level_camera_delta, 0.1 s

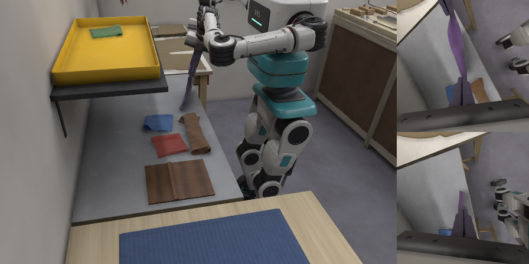R -2 556 1501, -17 97 -17, 97 14 -18, 2. L -22 556 1299, -27 96 10, 95 28 -13, 2. Base. Camera 756, 1 56 83, 100 -1 0

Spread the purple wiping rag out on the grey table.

R502485505503487499498 L519485503503489494498 B500500500
